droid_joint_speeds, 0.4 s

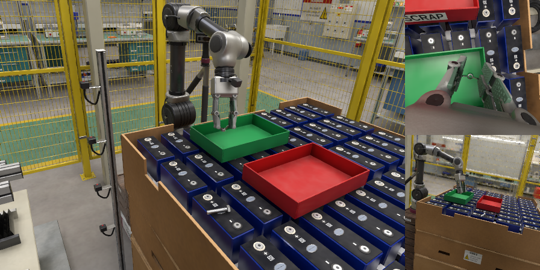R joints -5 -7 114 -12 56 33, 710 -154 311, 32 -14 -94, -40 -92 1, 36. Camera 1410 -701 678, -76 50 -42, 54 84 4

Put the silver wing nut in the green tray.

[-0.27, -0.08, 0.38, -0.02, -0.31, -0.03, 1.00]
